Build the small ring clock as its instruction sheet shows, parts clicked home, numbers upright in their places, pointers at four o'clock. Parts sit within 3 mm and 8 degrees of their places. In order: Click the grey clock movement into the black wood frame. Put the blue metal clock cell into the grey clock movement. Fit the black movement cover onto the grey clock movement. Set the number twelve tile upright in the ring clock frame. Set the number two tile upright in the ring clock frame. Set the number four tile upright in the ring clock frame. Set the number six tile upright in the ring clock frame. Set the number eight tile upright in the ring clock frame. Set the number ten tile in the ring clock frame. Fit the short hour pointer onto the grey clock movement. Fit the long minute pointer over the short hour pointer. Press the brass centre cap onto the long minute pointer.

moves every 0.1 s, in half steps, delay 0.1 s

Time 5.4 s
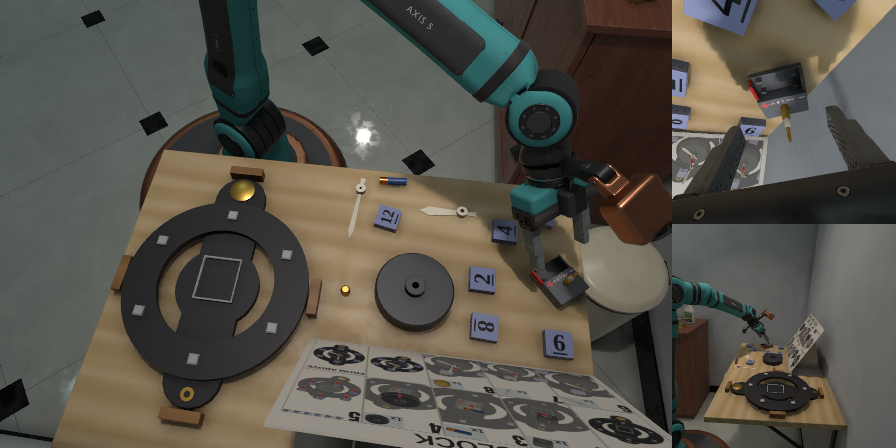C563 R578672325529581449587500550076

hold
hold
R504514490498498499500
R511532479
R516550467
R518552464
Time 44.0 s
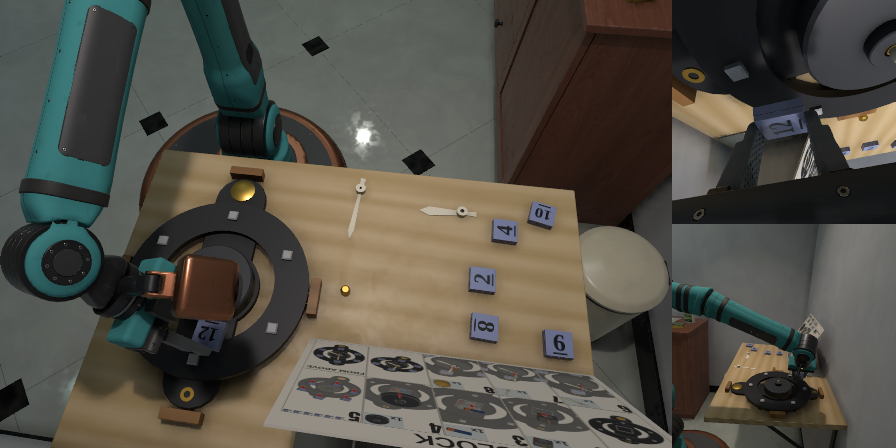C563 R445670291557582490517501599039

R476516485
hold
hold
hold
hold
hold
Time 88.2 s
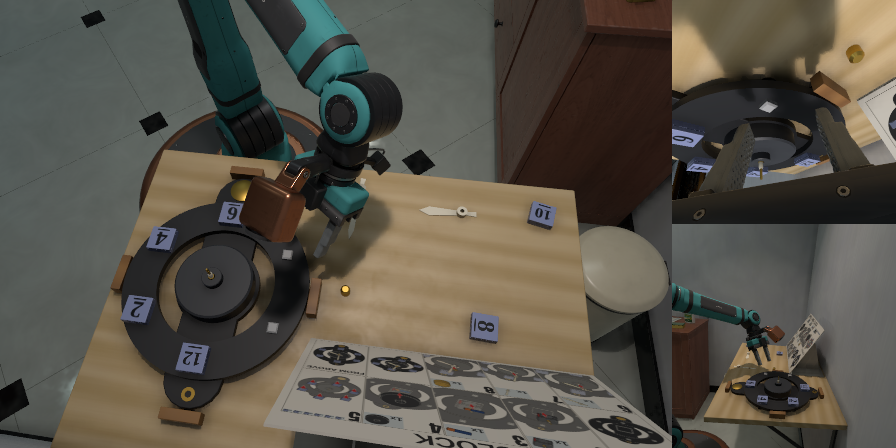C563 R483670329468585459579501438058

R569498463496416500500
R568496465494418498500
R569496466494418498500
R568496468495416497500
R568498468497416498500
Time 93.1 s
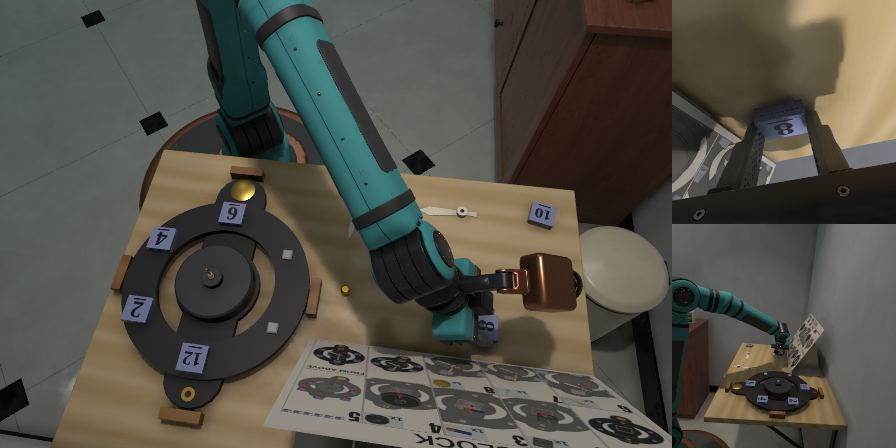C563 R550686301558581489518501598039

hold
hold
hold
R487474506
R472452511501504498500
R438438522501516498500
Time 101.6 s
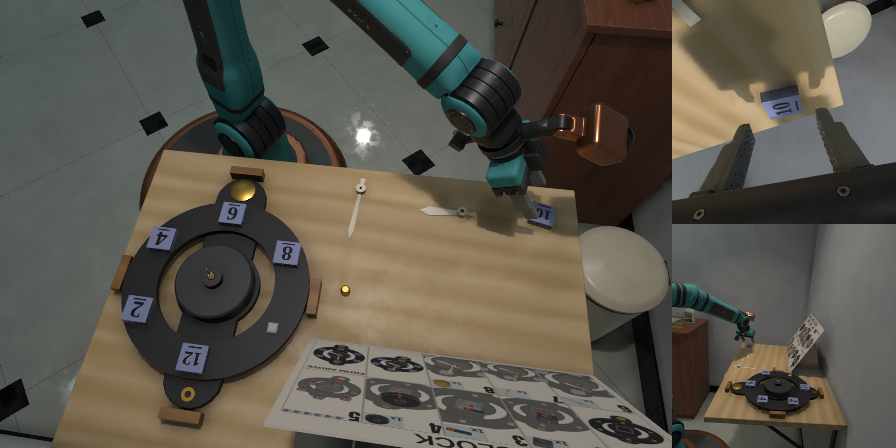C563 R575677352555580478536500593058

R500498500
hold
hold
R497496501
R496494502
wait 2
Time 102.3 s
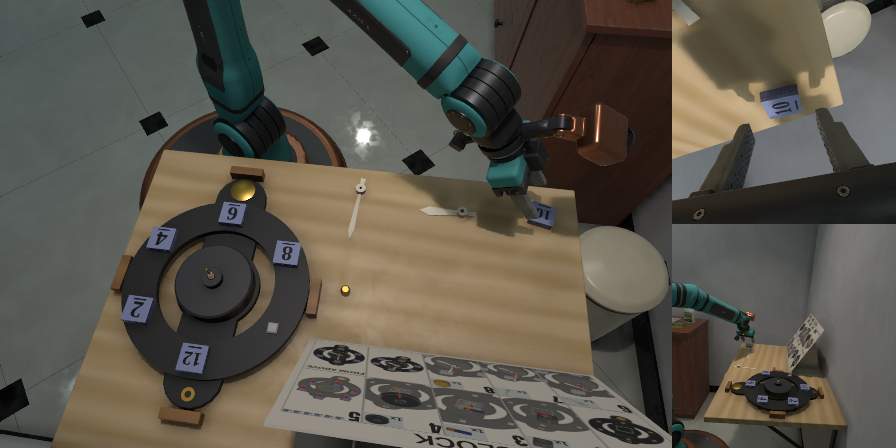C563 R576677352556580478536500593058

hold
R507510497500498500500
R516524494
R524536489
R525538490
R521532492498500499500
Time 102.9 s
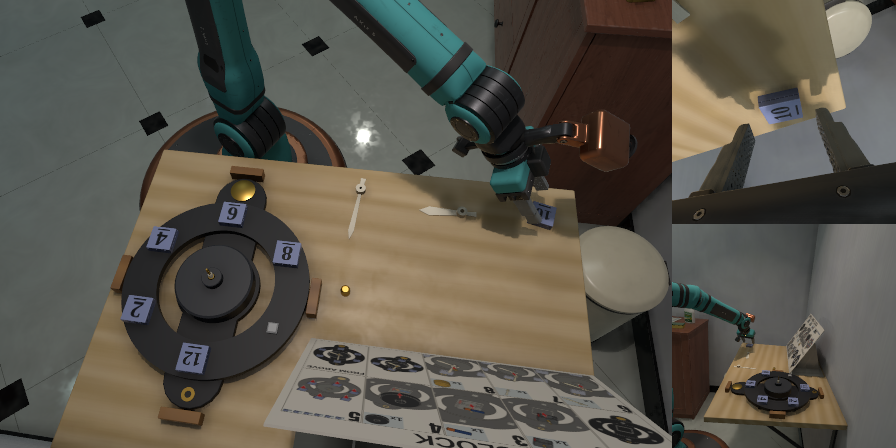C563 R579681351556580479535500594058

R516524494
R509512496
hold
hold
hold
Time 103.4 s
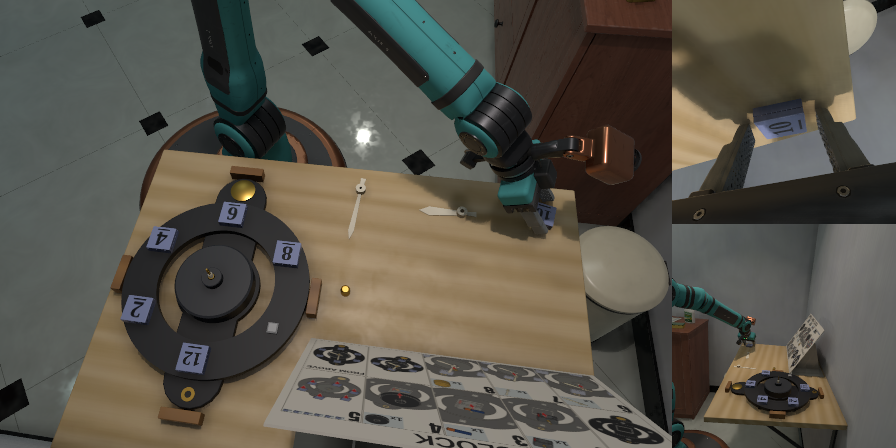C563 R582686350556580478535500594058

R497496501500500500460
R497498501500500500460
R497498501500500500460
R497498501500500500461
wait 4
R484474495
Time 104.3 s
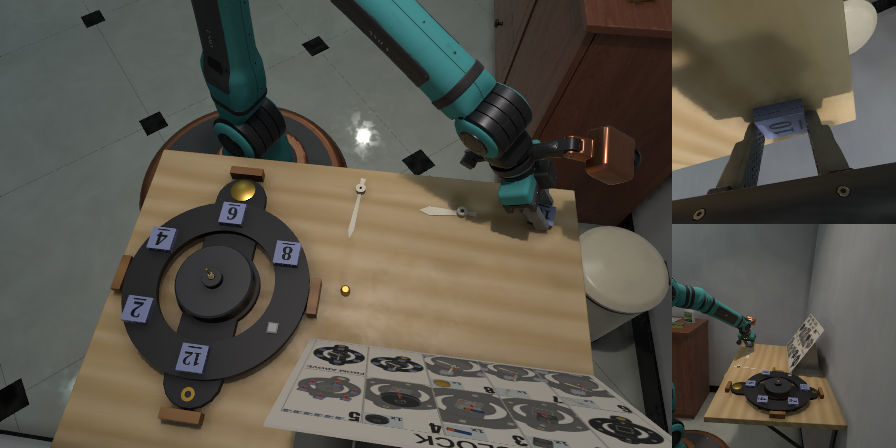C563 R582686350556580478535501594039

R468454487
R436440474
R409444461500498500500
R388454452500496500500
R381464448500494500500
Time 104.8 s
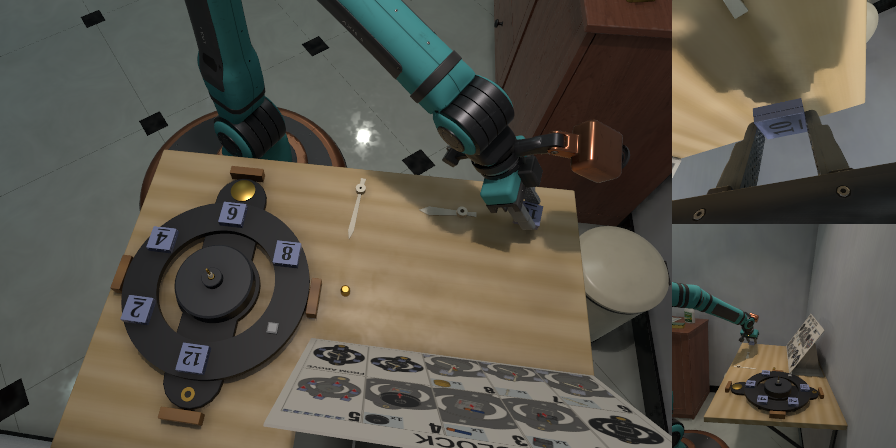C563 R568676343556580479534500594039

R380474447500492500500
R380478447500492500500
R378484446499492502500
R377486448499492502500
R377490448499492502500
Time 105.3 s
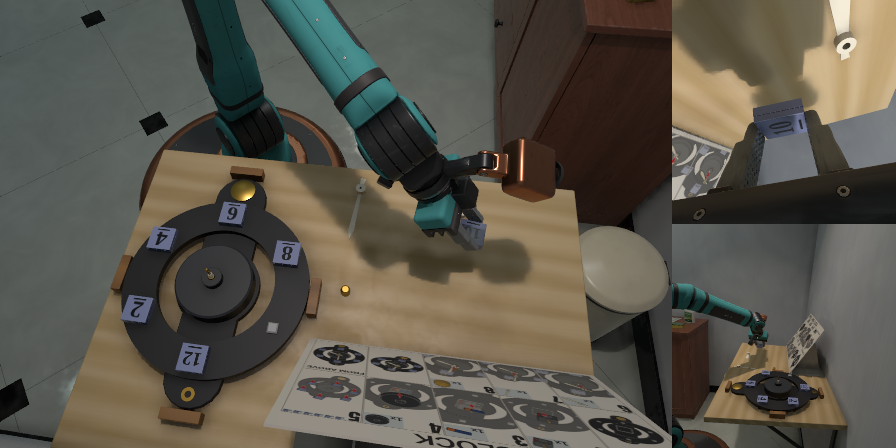C563 R541671331558580483528500596039

R378492446500492500500
R378494446502492501500
R376496445501490503500
R375496447501490503500
R375496447499492502500
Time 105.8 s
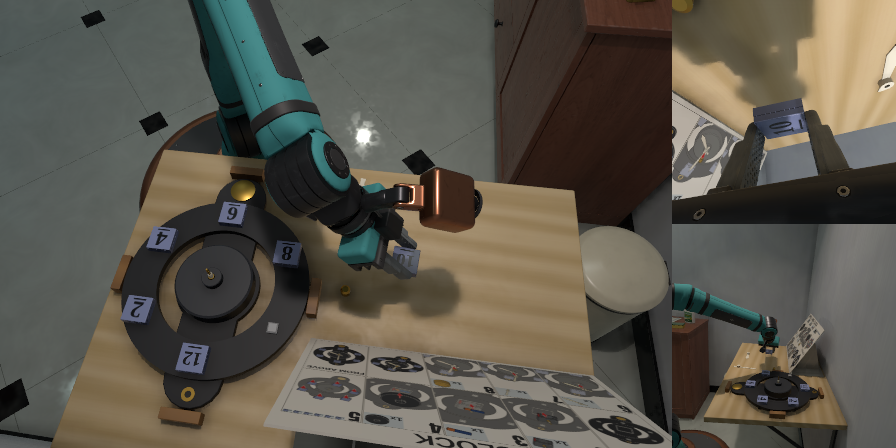C563 R514670319559580487521500598039

R377498448500492500500
R378500446501492503500
R376500445501492503500
R378500446501492503500
R381504448
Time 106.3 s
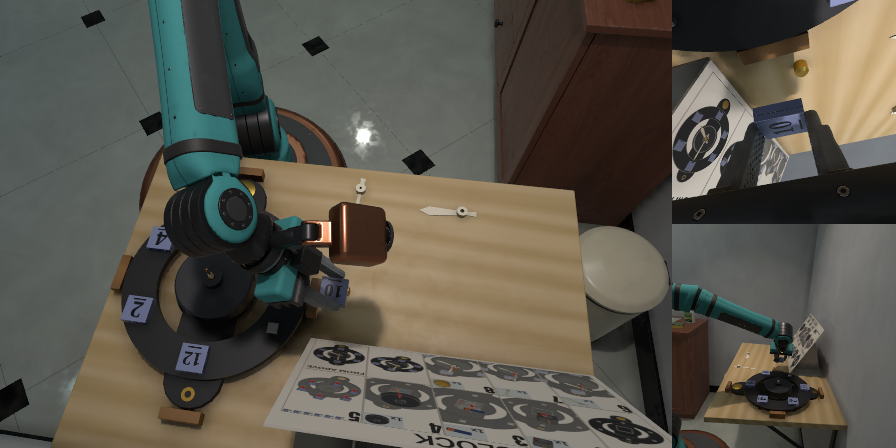C563 R487670307560580491515500599039

R391510452502496501500
R413516461
R438522475
R465518487
R486510496499500502500
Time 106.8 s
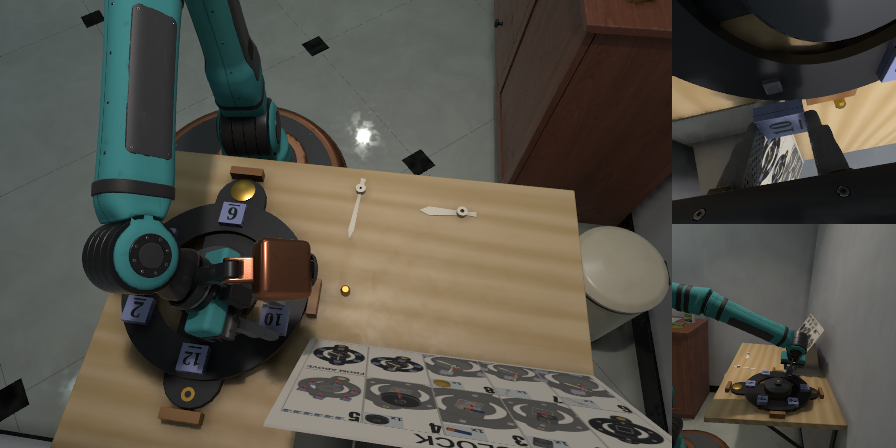C563 R470673299560580493513499599039

hold
R500498500
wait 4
R501498503
hold
hold
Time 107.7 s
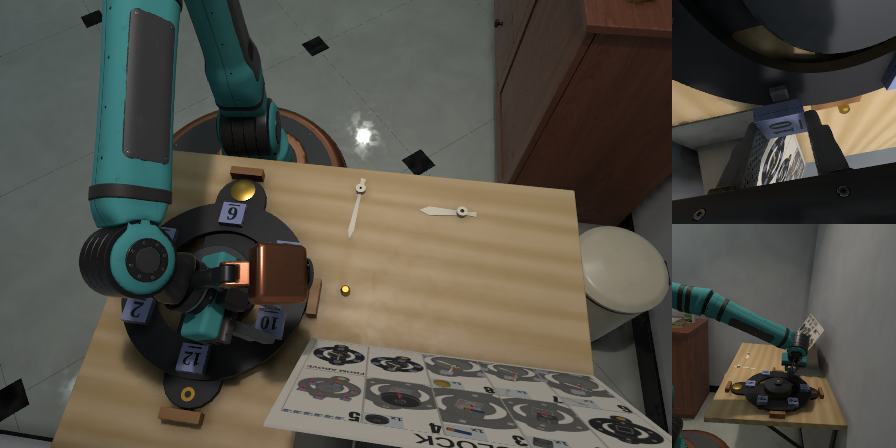C563 R470674299560580492513500599039

hold
R497506501499500502500
R496512502499502502500
R496520502
R498520503
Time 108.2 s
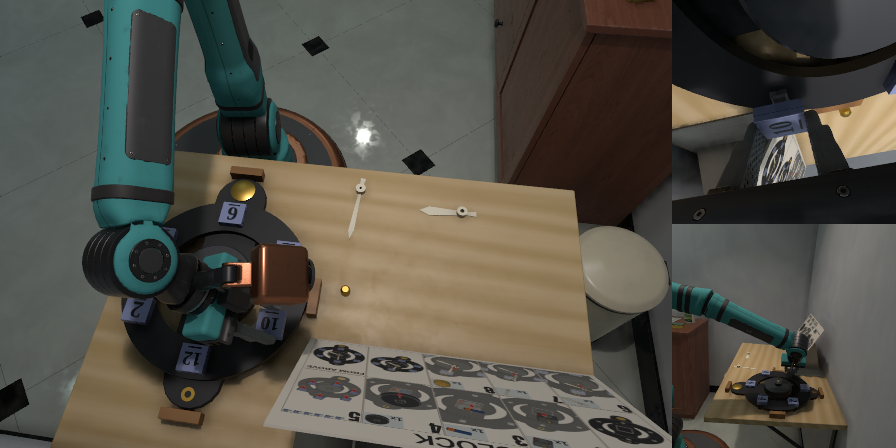C563 R469676299559580492514500599039

R499520502
R499518502
R499516502
R499516502
R499518502
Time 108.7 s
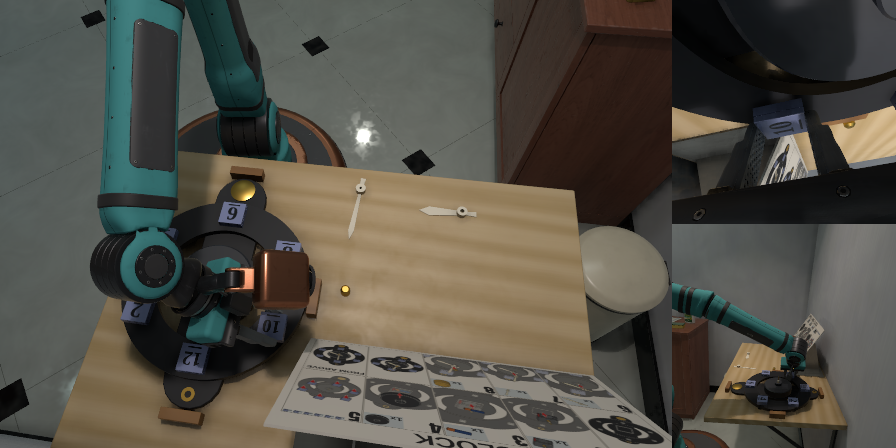C563 R469680299559580491514500599039

R499522502
R499522502501500503500
hold
R499514502
R499506502
R499498502
R499494502
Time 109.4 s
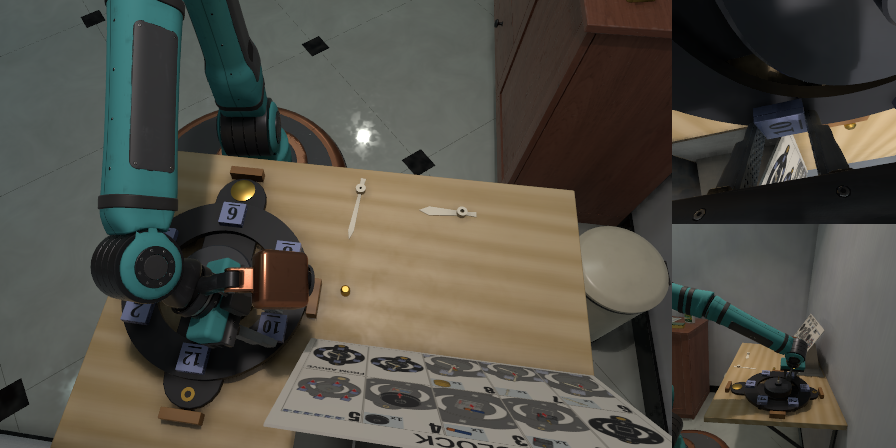C563 R469680299559580491514501599039

R499492502
hold
hold
hold
hold
R499494502500500500519
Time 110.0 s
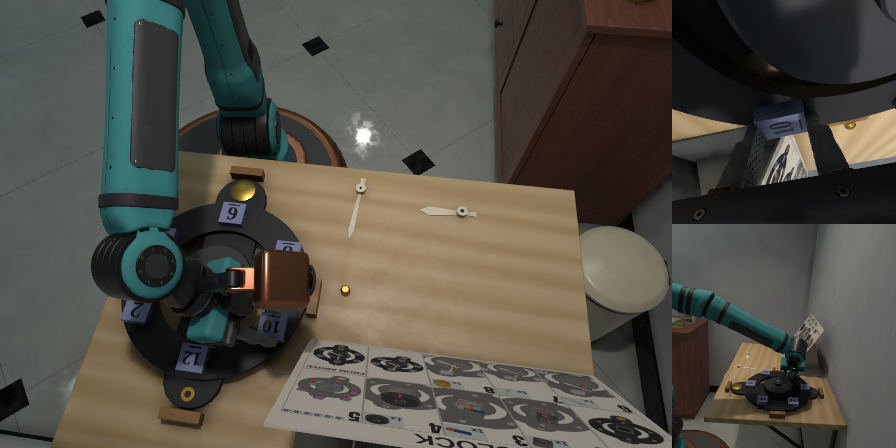C563 R469680299559580491514501599039

R499492502
hold
hold
hold
hold
hold
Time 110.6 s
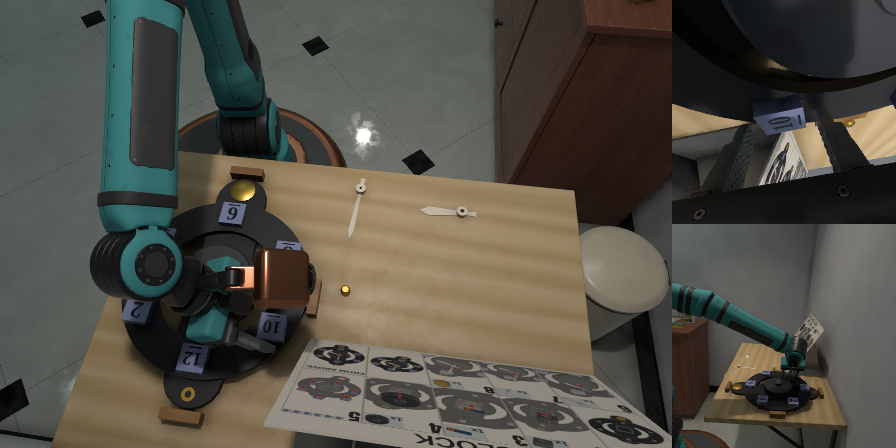C563 R469679299559580491514501599058

R505474508
R516452520
R542444541500504500500
R570458561500508500500
R590476574502518501500
R596488580502524501500
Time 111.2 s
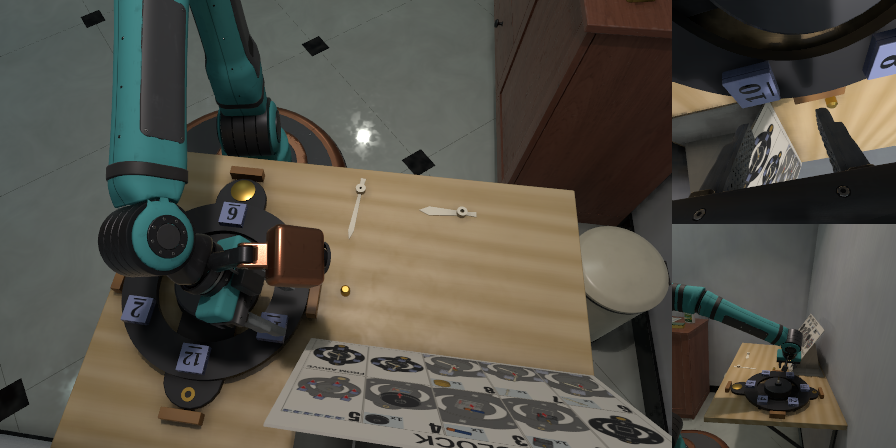C563 R478671307558581490517501599058

R596496580500530500500
R596498580500532500500
R597498578500532500500
R597498578500532500500
R597498578500532500500
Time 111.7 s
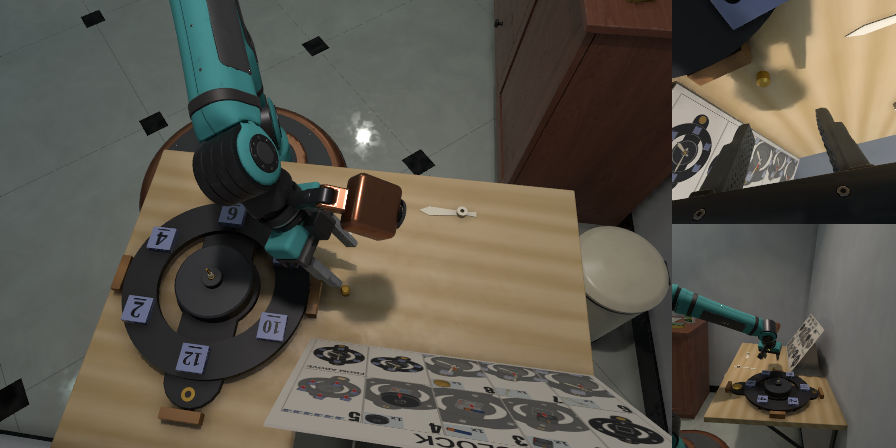C563 R500670324553582477539500592058

R596498580500532500500
R594500579500532500500
R594502576501532498500
R594504576501530498500
R596504576501530498500
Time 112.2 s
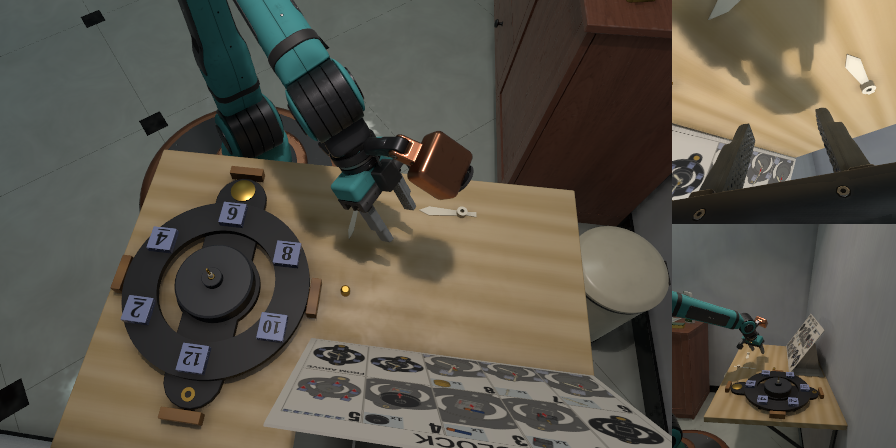C563 R521671341545582465561500579058

R596510573500524500500
R592516564501516498500
R575524543501508498500
R554528520
R529522507
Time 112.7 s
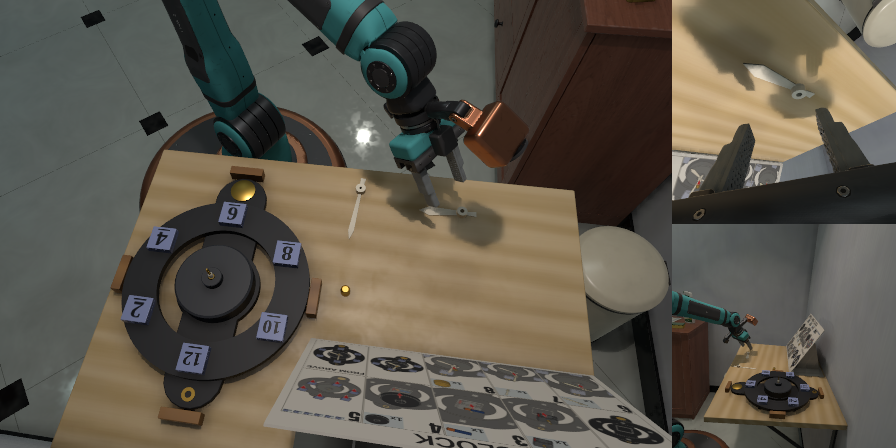C563 R541674355539583459572500569058

R512512500
hold
hold
hold
R503510495500500500478
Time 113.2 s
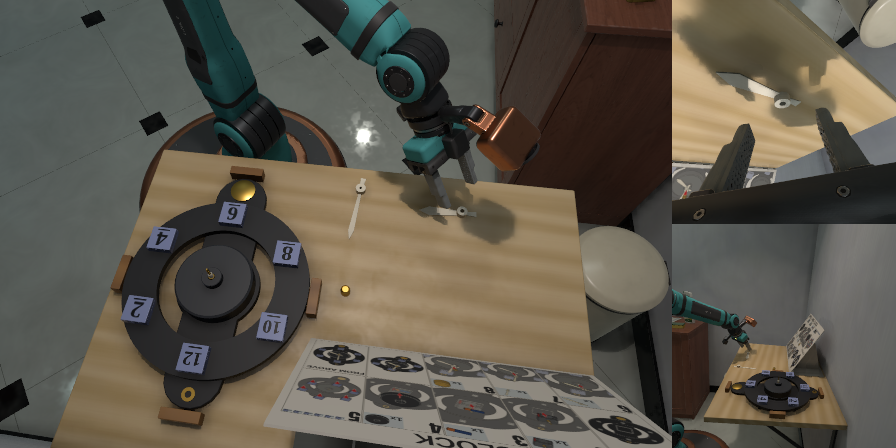C563 R544677355539583460572500569058

R510522488
R516536482
R517540480498500499500
R515534484
R510526488
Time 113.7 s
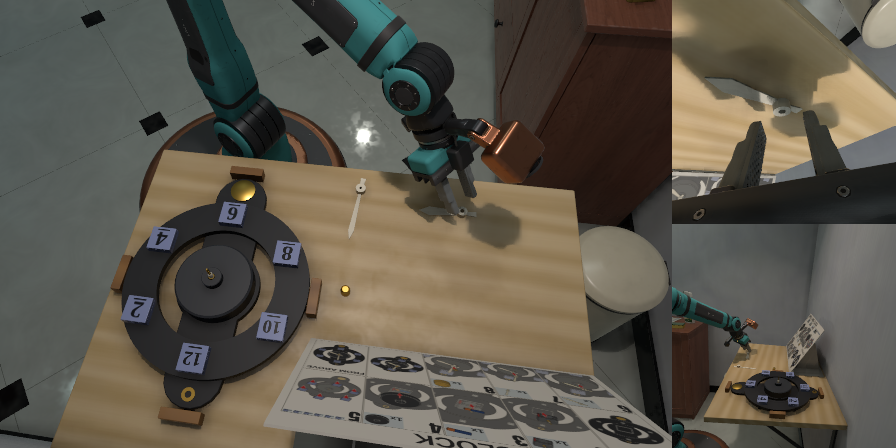C563 R547683352539582459572500569036

R504514493
hold
hold
hold
hold
hold
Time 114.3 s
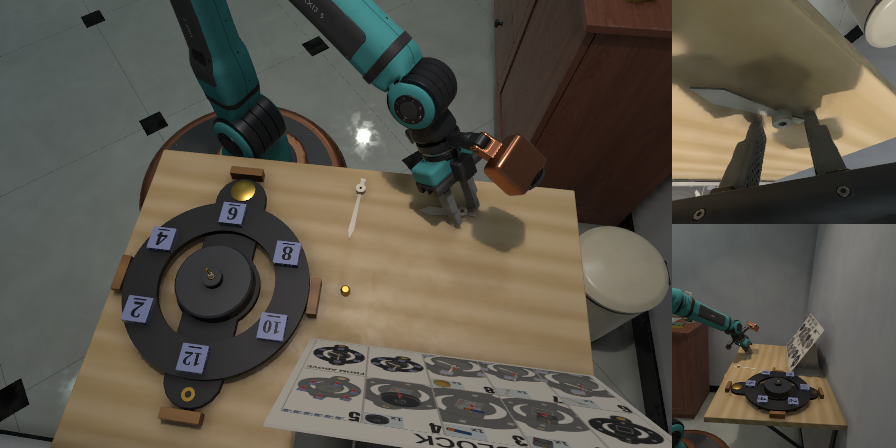C563 R548686351539582459572500569036

R497496501500500500464
hold
hold
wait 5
R488476497
R470452491500502500500
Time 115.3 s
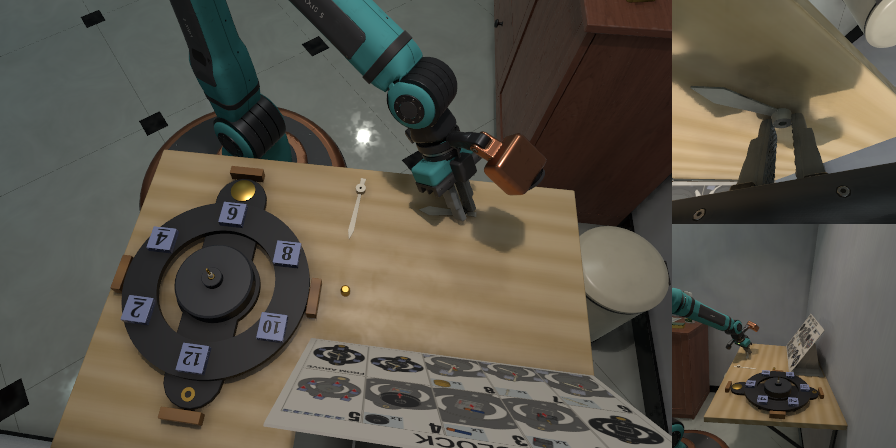C563 R548686351539582459572500569016

R438436482500504500500
R408436473500508500500
R389444465498512499500
R382452463498518499500
R377462462499520502500
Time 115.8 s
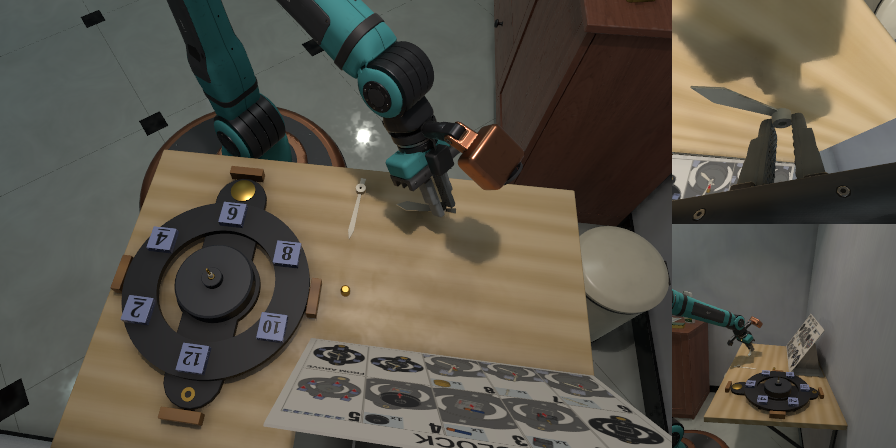C563 R534675346538582458575499567016

R375466461499524502500
R374470460499524502500
R374472460499526502500
R372474459501524503500
R374476460501524503500
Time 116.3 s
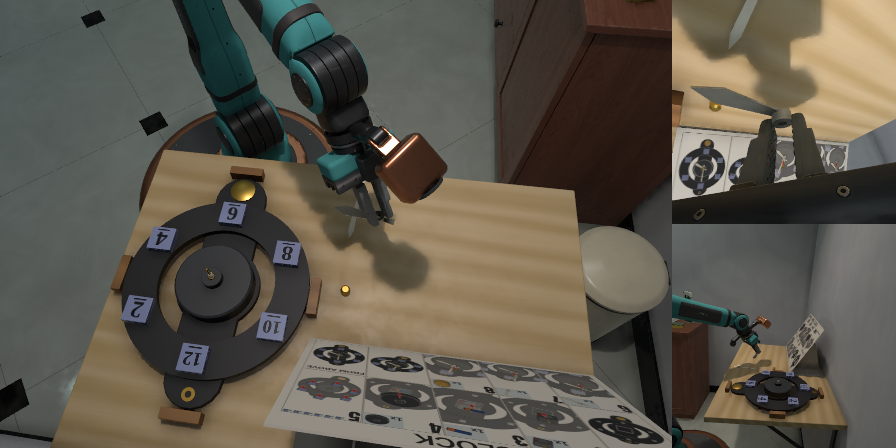C563 R504667337530582451586499551016

R372478459499524502500
R373480457499526502500
R372480459499526502500
R370484458501526503500
R370488458501524503500
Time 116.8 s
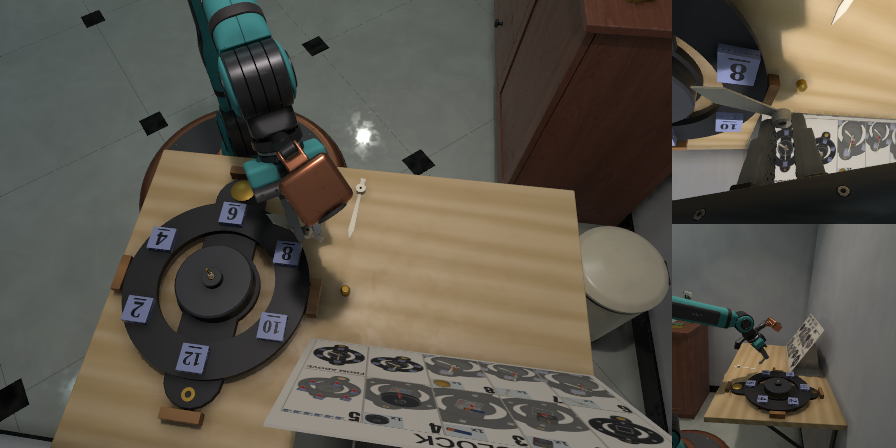C563 R477662328521582447594499535016

R371492456499522502500
R377496459499518502500
R386502463499512502500
R410512471501508503500
R436520478
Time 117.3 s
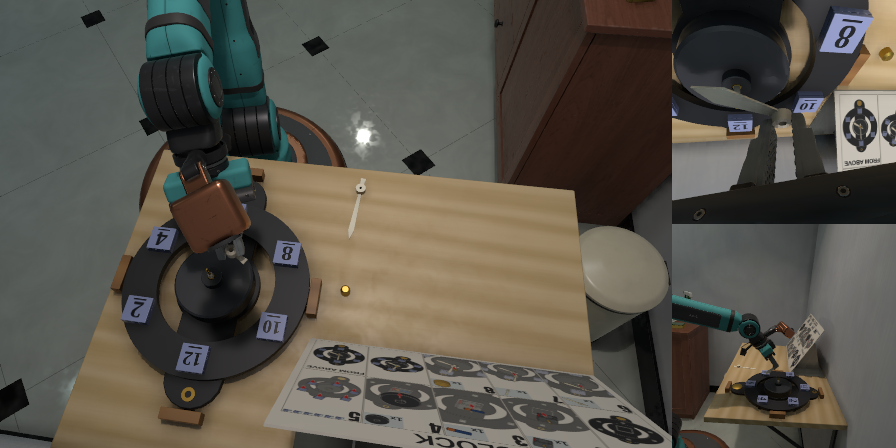C563 R452661320514582445597499523016

R464516489
R484508495
hold
R498500499
hold
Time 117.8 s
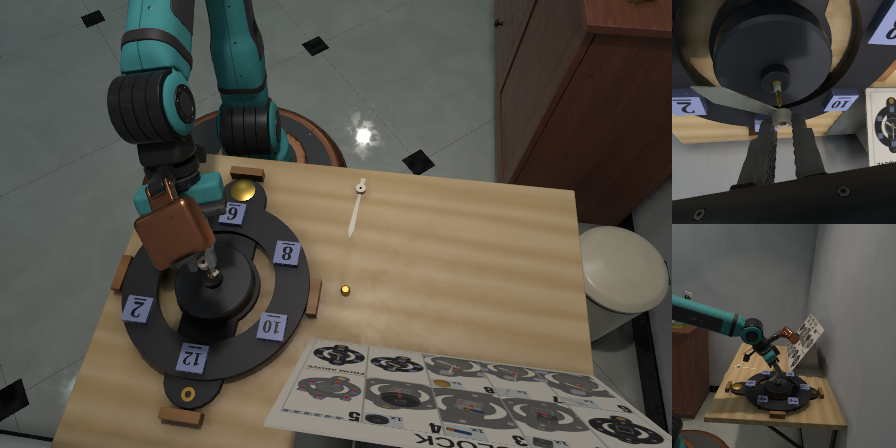C563 R444663317512582445598500521016

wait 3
R498500499
hold
hold
R499506497497498501500
R499512494
R499518494
R498518496
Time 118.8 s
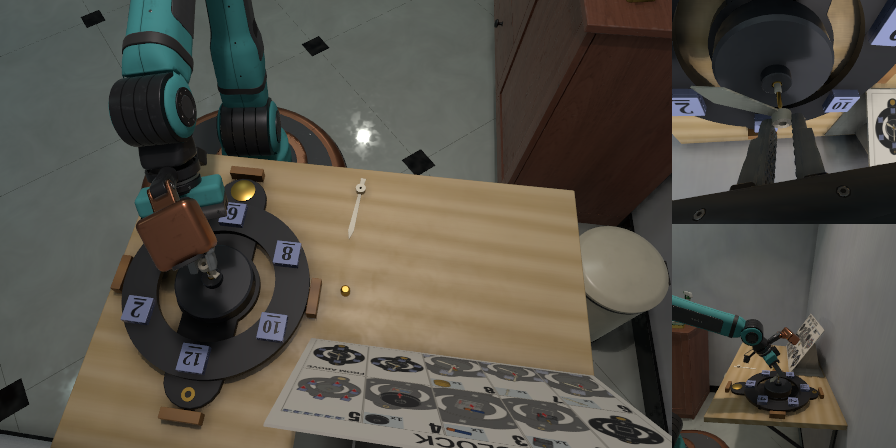C563 R444665316512582444598501522016

R498518499
R499518502
R499518502
R499516502
R498514499
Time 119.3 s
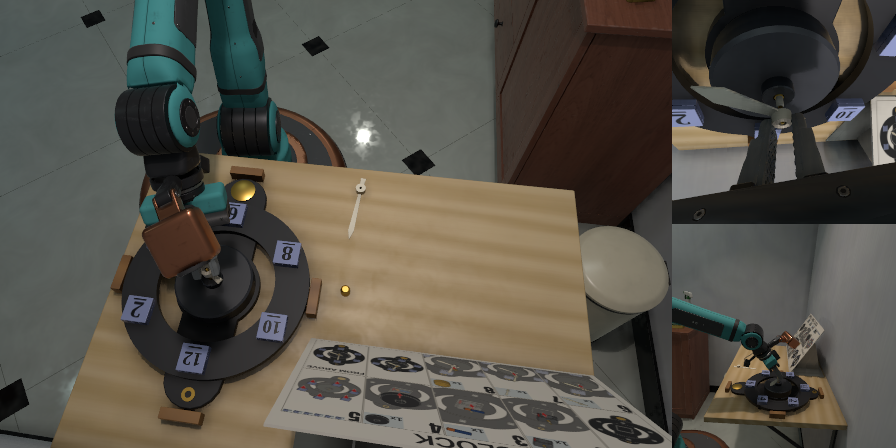C563 R444669316512582444598500522016

R498510499
R498510499500498500500
R498510499
R498508499
hold
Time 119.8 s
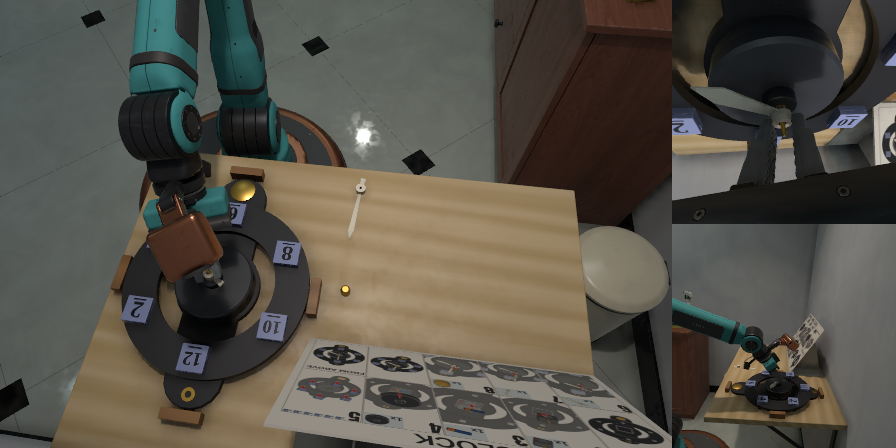C563 R444672316513582444597501523016

hold
hold
R498506499
R498512499
R498516499
R498520499
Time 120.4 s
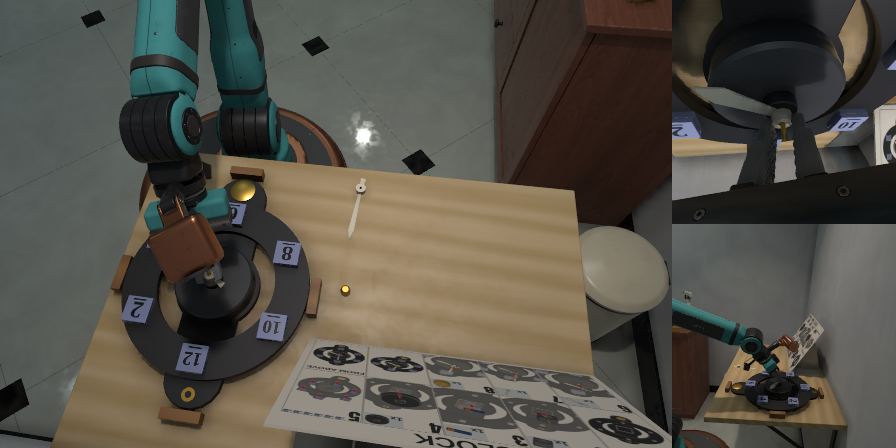C563 R444673316513581443597500523016

hold
R498518499
R498512499
R498506499
R498500499
R498496499
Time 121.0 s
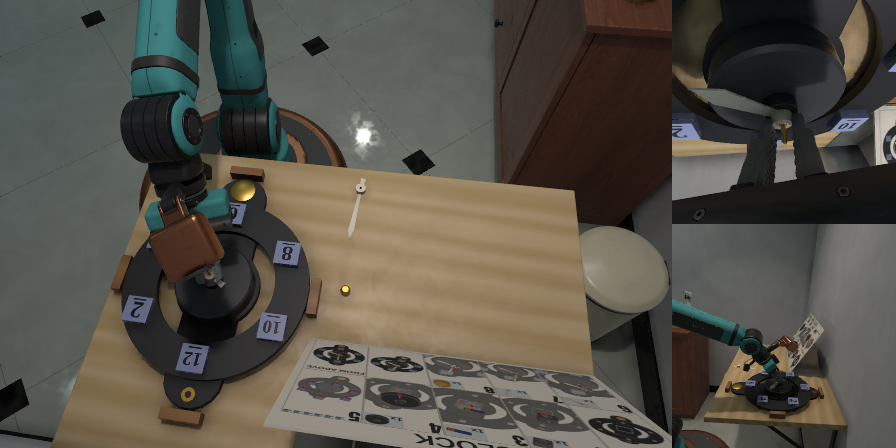C563 R444673316513581443597500523016

R498494499
hold
hold
hold
R497492501500500500520
hold
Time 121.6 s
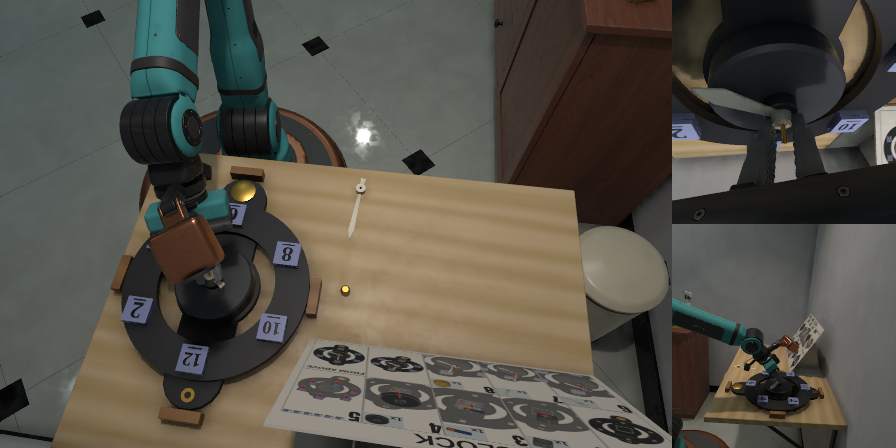C563 R444673316513582444597500523016

hold
R499498502
hold
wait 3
R498472506
R502448515
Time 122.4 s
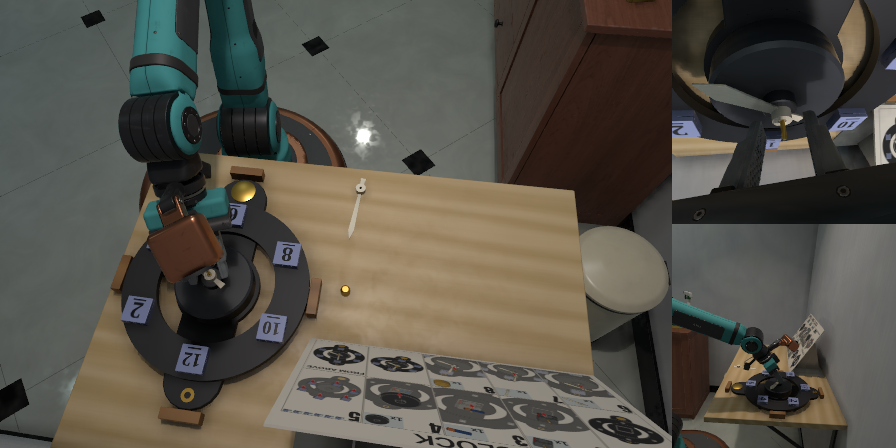C563 R444672316513582444597500523036

R514434545
R530442571
R556462588500498500500
R577480592
R591494589503496499500
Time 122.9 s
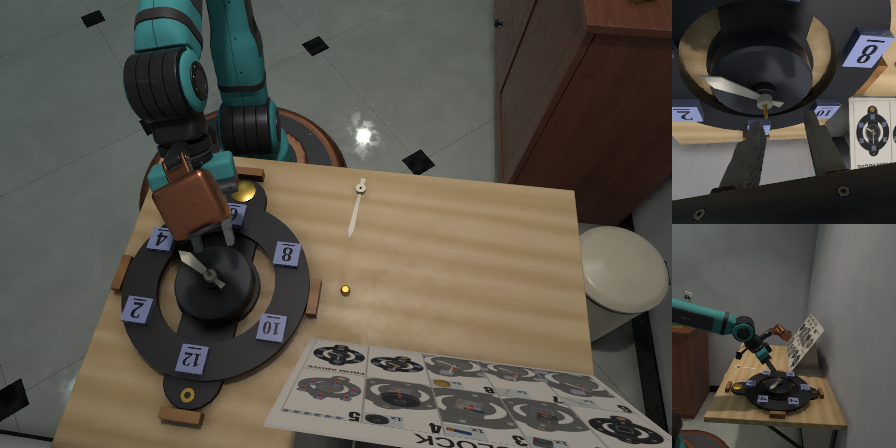C563 R451661329513582444597501523036

R596500585503494499500
R592506580
R590510574503496499500
R587516572504496498500
R586522569504494498500
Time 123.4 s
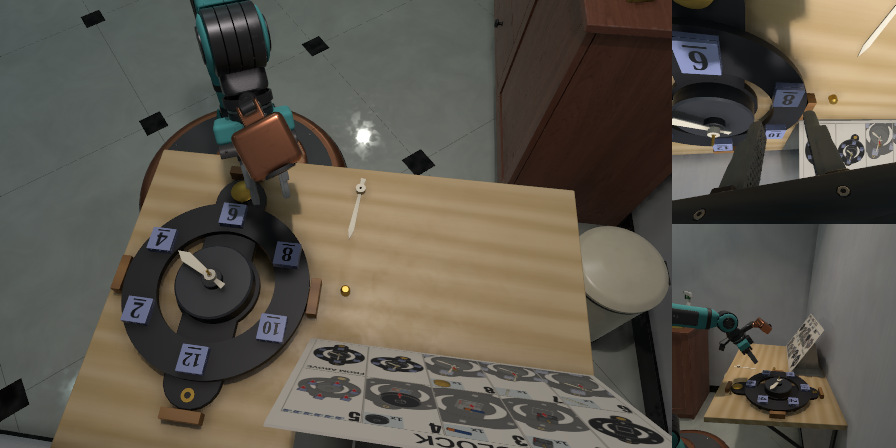C563 R472661347513582445597501526036

R586526569504494498500
R586530566
R586536566503496499500
R586542562503496499500
R583548553
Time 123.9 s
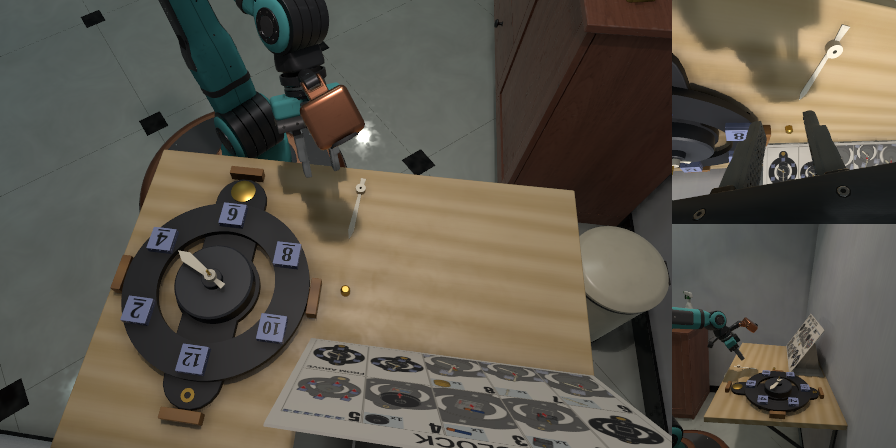C563 R490668363515583446596501528036

R565550532
R544544514
R522528502
hold
R503502499
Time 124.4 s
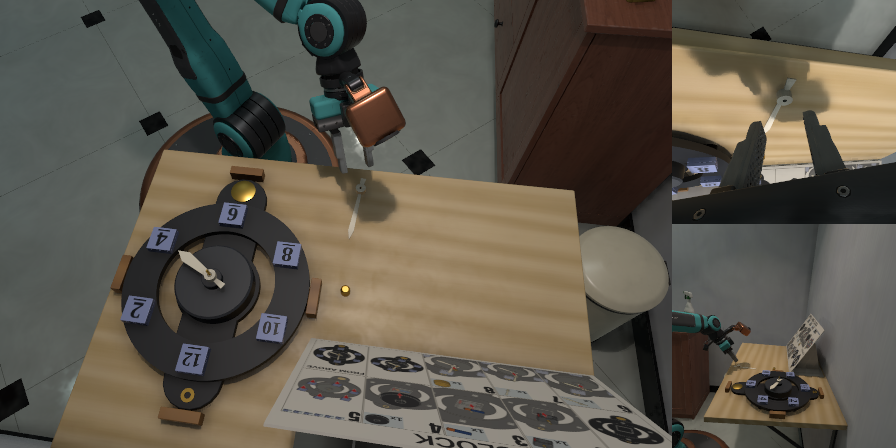C563 R501677368516583447596501529036

hold
hold
R503512492
R504524483
R506538475503500499500
R507540474
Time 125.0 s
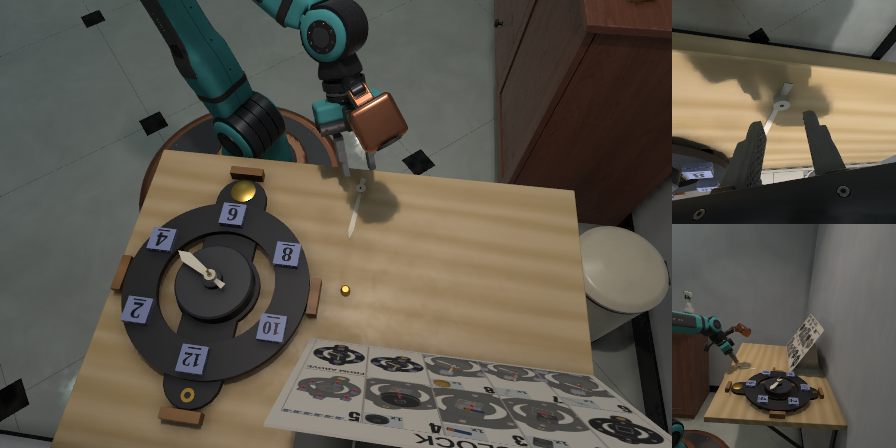C563 R502679367516584448596500529036

R508536477
R506526483
R502516489
hold
hold
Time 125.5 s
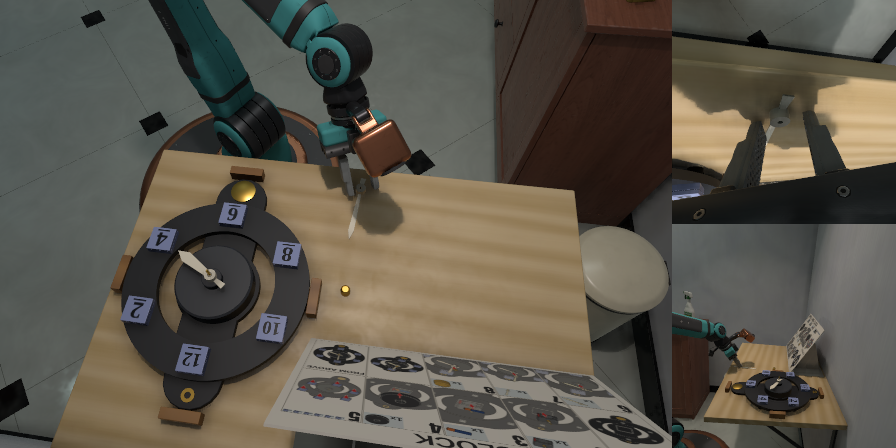C563 R504686363516584448596500529036

hold
R498498499500498500464
hold
hold
hold
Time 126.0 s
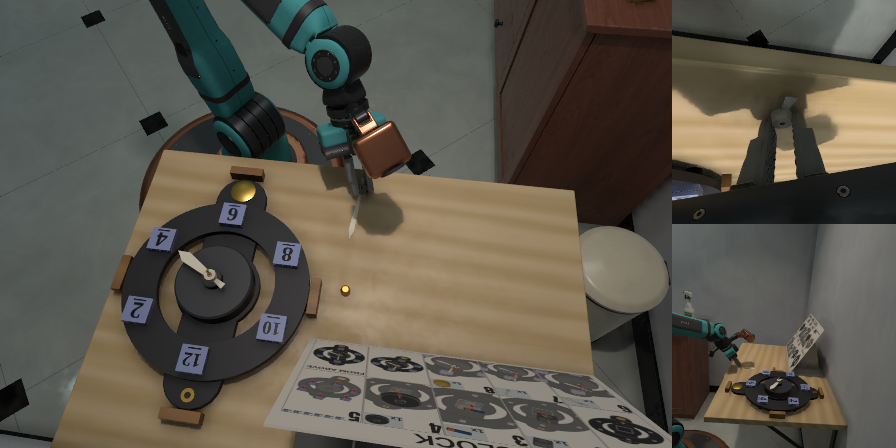C563 R504686363517584449595500530016

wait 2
R491474492
R477448483
R452432464
R430434446
R414446434500498500500
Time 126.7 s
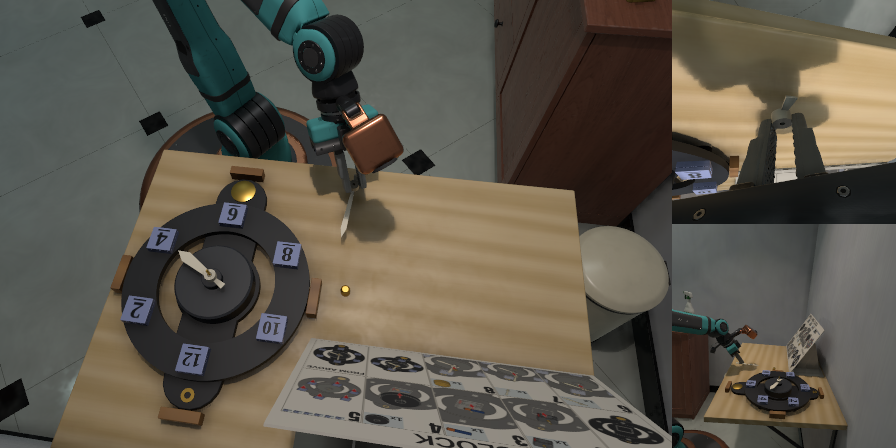C563 R497677357517584449595499531016

R410454429499496502500
R409462430499496502500
R410464429497496501500
R409468428497496501500
R405470425499496502500
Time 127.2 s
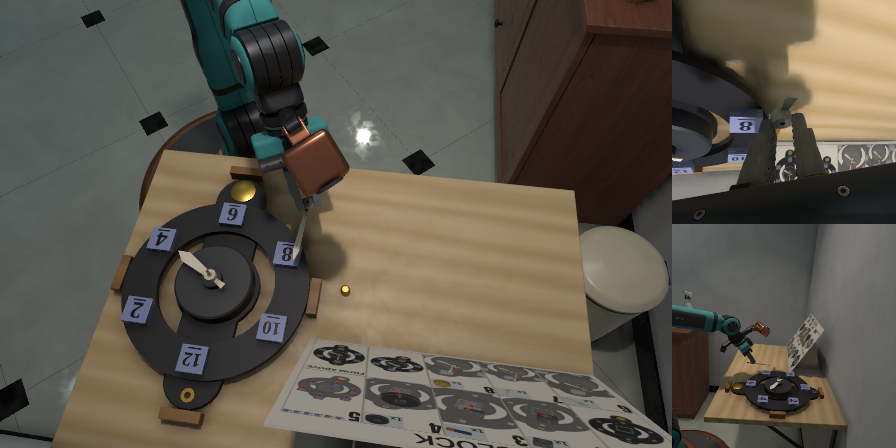C563 R479668344519584450594499534016

R402472423499496502500
R398474421499496502500
R396476417499496502500
R398482418499496502500
R404490424
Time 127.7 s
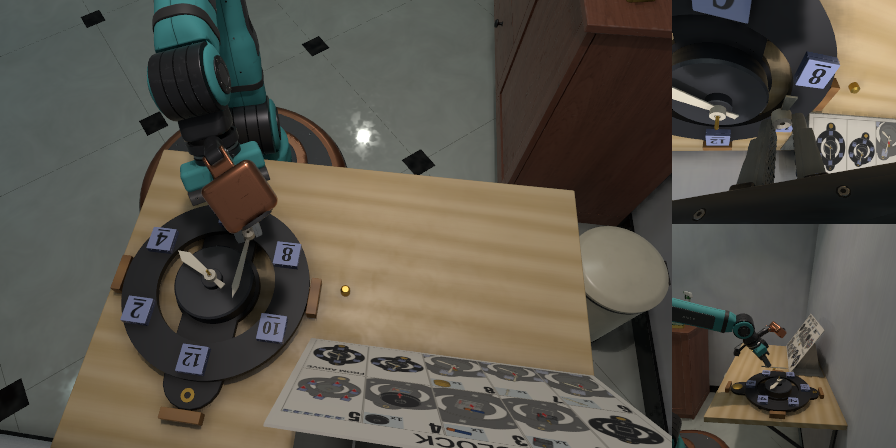C563 R456662325521584450593499538016

R423506442
R446516461
R472516477
hold
hold
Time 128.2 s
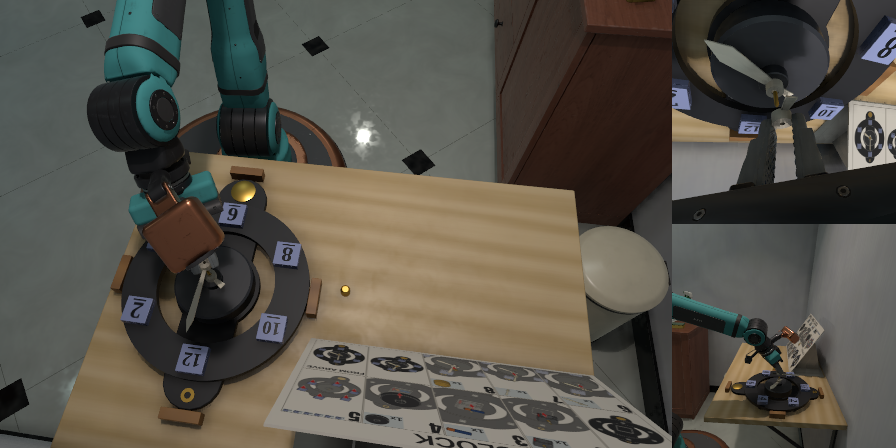C563 R445664316521584450592500538016

hold
R497506498500498500500
R495512497
R495516497
R497514498
R498512499
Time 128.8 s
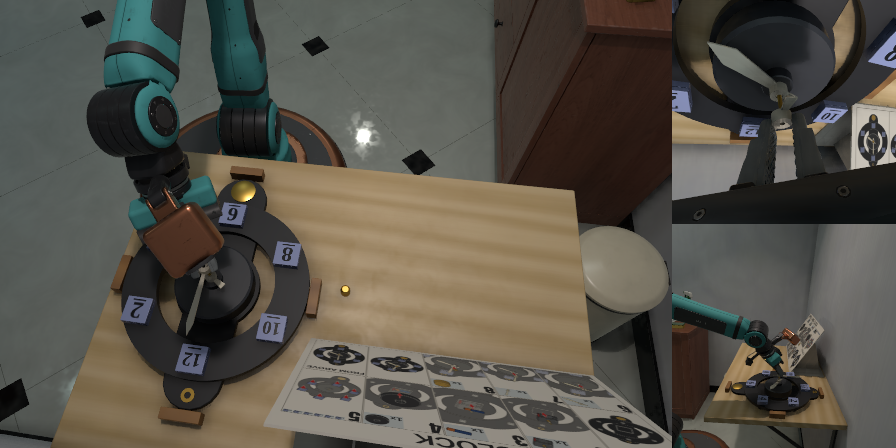C563 R444666316521584450592500539016

R500512500
R497514501
R497514501
R497512501
R498510499
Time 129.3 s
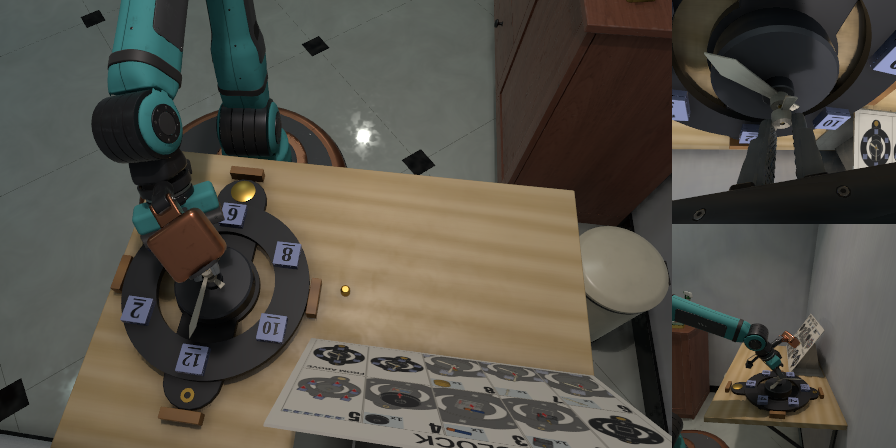C563 R444669316521584450592500539016

hold
hold
hold
R497502501
R497508501
R497512501
